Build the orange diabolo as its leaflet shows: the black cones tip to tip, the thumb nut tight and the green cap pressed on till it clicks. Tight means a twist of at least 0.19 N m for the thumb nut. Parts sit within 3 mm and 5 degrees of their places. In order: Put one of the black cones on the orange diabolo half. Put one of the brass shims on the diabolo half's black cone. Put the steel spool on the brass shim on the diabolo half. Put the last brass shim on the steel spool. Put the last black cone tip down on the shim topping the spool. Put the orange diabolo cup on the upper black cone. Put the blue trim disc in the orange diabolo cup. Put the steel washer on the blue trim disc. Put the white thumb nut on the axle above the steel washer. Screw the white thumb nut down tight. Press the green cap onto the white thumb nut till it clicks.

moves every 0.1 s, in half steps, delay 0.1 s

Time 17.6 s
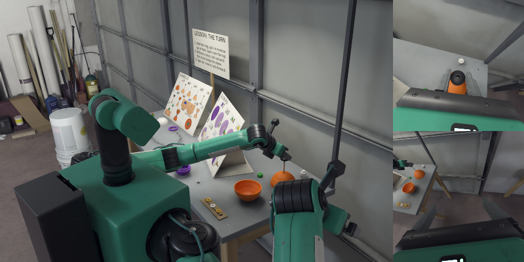C525 R560634402549568555572504431110e510642294 L580687567562567540554500416035e457677558

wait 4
L496496500
hold
hold
hold
L497512499
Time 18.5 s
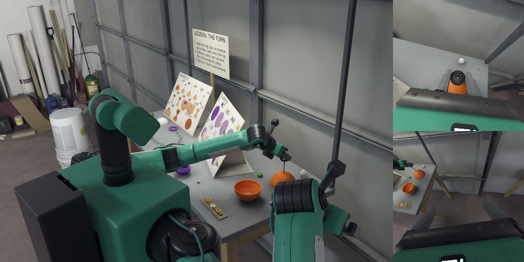C525 R561634402549568555572504431110e510642294 L580687567562567540554500416035e457677559

L497528499
L497542499
L497544499
L497548499
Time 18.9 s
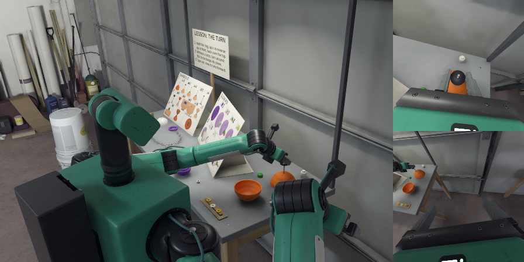C525 R561634402549568555572504431110e510642294 L580694567562567540554500416035e456680558

L497542499
L497536499
L498524501499500498521
L497512499
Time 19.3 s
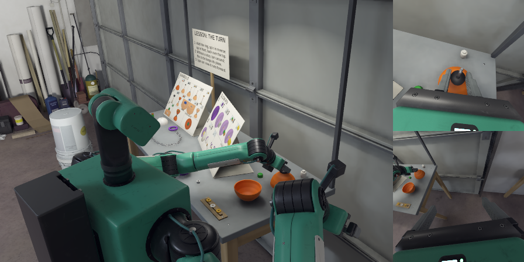C525 R561634402549568555572504431110e510642294 L580703567562567540554500416035e455684557

hold
hold
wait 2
R484482512499494506460 L492472498
R470468531499486513460 L487446494
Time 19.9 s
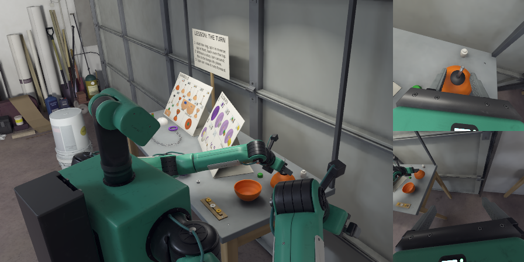C525 R561634402549568555572504431110e510642294 L580704567563567540554500416056e454685556

R459456554499478517460 L482420490
R453456572499472517460 L477412491501500502500
R455464583498470511472 L465424496
R461476584498470504500 L454450503
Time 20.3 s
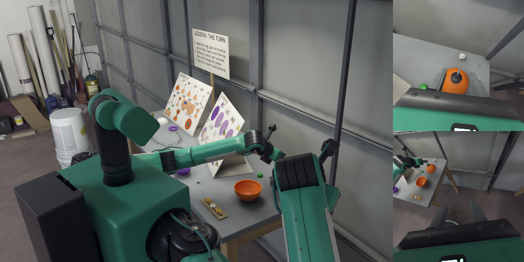C525 R553627412533573560581511442043e531637302 L577689565563567540554500416056e454680559

R462484590498470501500 L440470510498498501500
R465492598498468497500e651524653 L422486519498494501500
R466498607498466494500e624514658 L405502522498494501500
R463498613499464491500 L392508521497496499500
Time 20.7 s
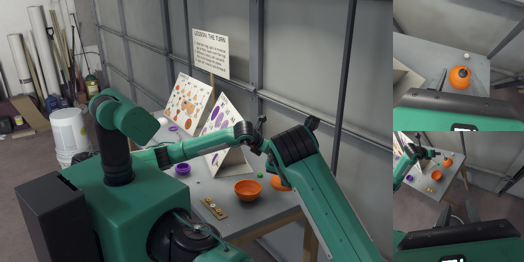C525 R546624430519575564591511461036e564640329 L565682567561568541555500417056e446679565

R461498614499464491500 L386508518493496497500
R462504612499464491500 L383510513491498496500
R463510611499464491500 L383510510491498496500
R463518606500464493500 L386510511493496497500
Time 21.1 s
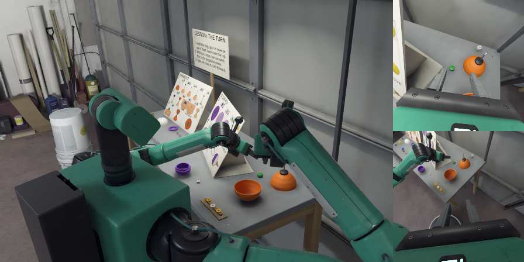C525 R539624454506575566599504486036e582640362 L542684570561568540558496418056e425683571

R462526604500464493500 L385510516494494499500
R461536600501466494500 L386510525499492503500
R459548597501468494500 L387508531504490507500
R460560589502470496500 L394508531505490508500
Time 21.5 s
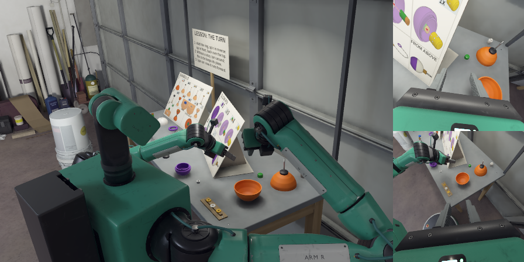C525 R531629476493575565599499512036e586644387 L518687574560569540561493421056e401684574

R462570578503472498500 L409506529505490508500
R463578568502476499500 L431504522504492507500
R465586560503478501500 L455502514503494505500
R466594555504480502500 L478500507
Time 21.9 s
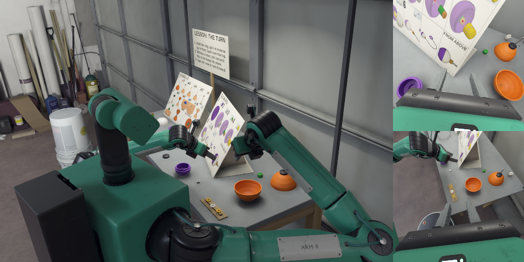C525 R523643494481575563595497532036e585655402 L499688580554570546566499425056e384680574

R467598549504480502500
R467598545502482503500 L501498497
R465596541502484503500
R465598539502484503500
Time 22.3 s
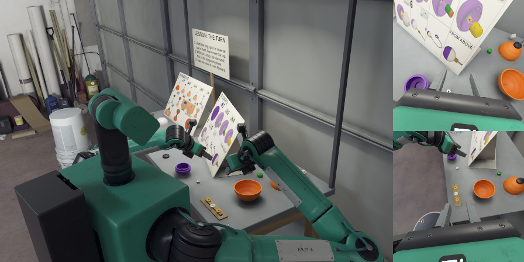C525 R516664506470573561589499546036e581670408 L496689581552571547567500426056e381679574

R465600539503484501500
R466600540503484501500
R470594538502486503500
R473590532502488503500
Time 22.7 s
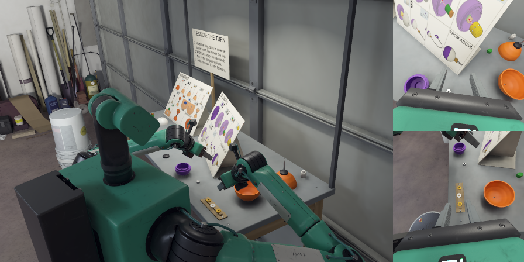C525 R508685515462572558583499556036e575683411 L496689581552571547567500426056e381679574

R479580523501492502500
R484562515e485526502
R491540508
R497518502
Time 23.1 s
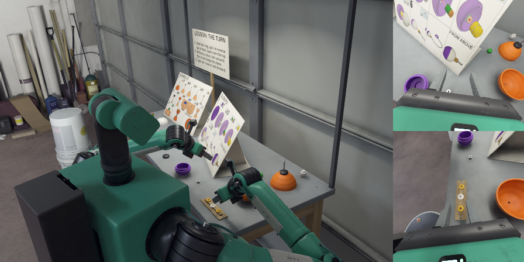C525 R504702521457571556579500561036e571692413 L496689581552571547567500426056e381679574

hold
hold
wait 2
R500494496 L501498494
hold
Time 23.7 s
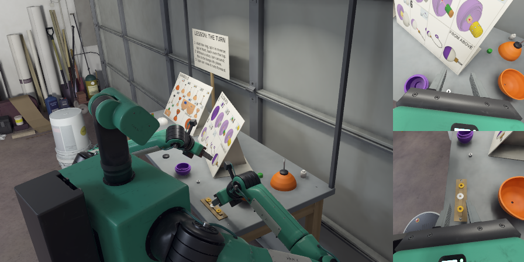C525 R503704521457571556579500561036e570693413 L496689581552571547567500426056e381679574

hold
hold
R496518500
R493536504
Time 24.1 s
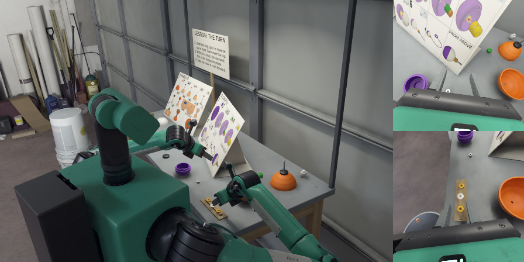C525 R503704521457571556579500561036e570693413 L497689581552571547567500426056e382680574

R493540504
R497536502502500499500
R497532499
R499526498
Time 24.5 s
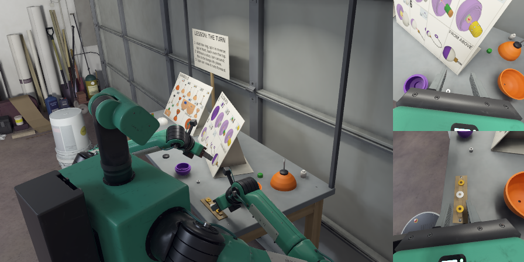C525 R502711522457571556579500561036e568697412 L497689581552571547567500426056e382680574

R499516498
hold
hold
R499498498500500500474
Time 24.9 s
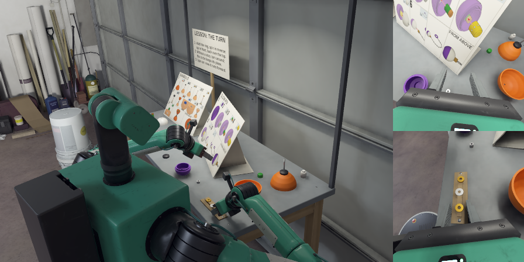C525 R502715522457571556579500561036e567698411 L497689581552571547567500426056e382680574

hold
hold
R501498497
hold
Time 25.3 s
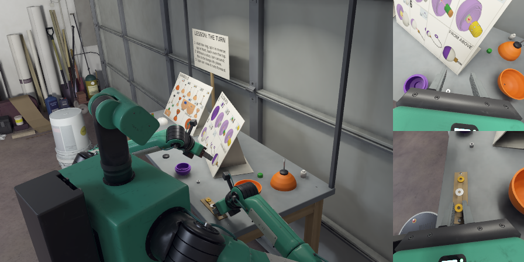C525 R502715522457571556579500561019e567698411 L497689581552571547567500426056e382680574

hold
R502474499 L486506492500508500479
R507450503500502500500 L468516487500516500500
R524434511500508500500 L451526482500524500500
R544434522500514500500 L444534479500528500500
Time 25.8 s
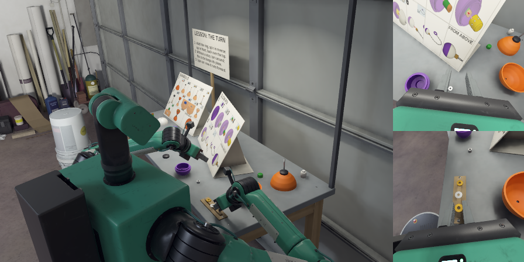C525 R503709523458571557580500560019e568696412 L492691579556571543561500421035e376678573

R571446533500520500500 L455548481500526500500
R589458543500526500500 L471558488500520500500
R595466546500530500500 L490554495500512500500
R595468546502532499500 L500540500
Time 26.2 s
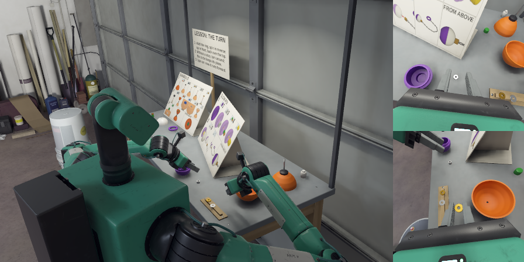C525 R519698531467571562589500546019e571690415 L484702577562571534547500412035e358672569

R598468547502532499500 L502520499500502500500
R597468545502530499500
R596466543502530499500
R596466543499530498500 L501498497
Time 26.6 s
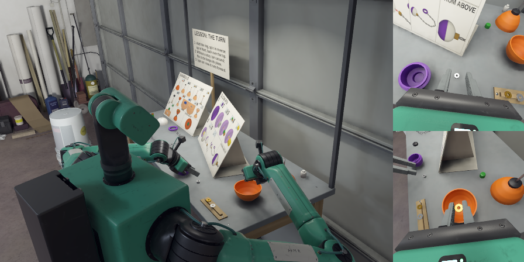C525 R539692542482571568597500526019e573685419 L484706577563571533546500411035e357673568

R597466545499530498500
R596468543500530500500
R592468541502530499500
R586470538502528499500
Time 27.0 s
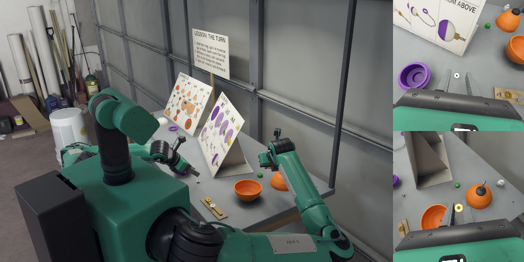C525 R560685552497571570600500504019e573679425 L484706577563571533546500411035e357673568

R571480533502524499500
R557490530502518499500
R537508524499510498500
R519518519499506498500
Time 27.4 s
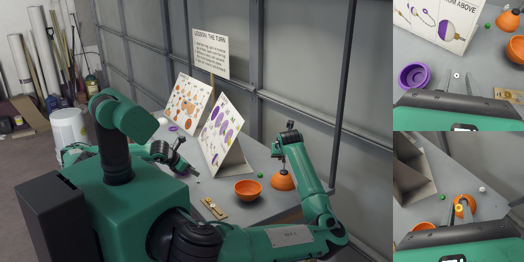C525 R574682560508571570599500489019e572674432 L484706577563571533546500411035e357673568

R507514507
R500504500
hold
hold
R501498513
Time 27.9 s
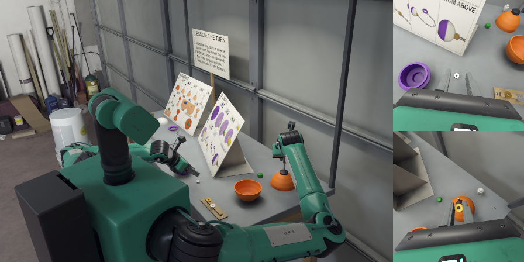C525 R575685562510571570599499487019e571674434 L484706577563571533546500411035e357673568

R505500530503500501500
R505502530
R504506521
R504506510
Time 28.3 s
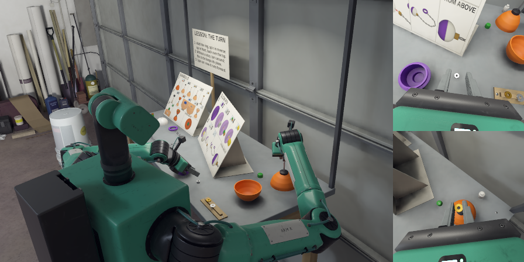C525 R576685567509570570599500487019e569673438 L484706577563571533546500411035e357673568

R501508502
R500510496
R500510496
hold
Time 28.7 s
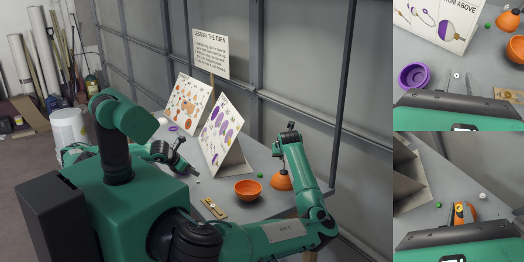C525 R576687569509570571599500487019e568674440 L484706577563571533546500411035e357673568

hold
hold
R499514498 L508516502e511508502
R499530498 L515534505
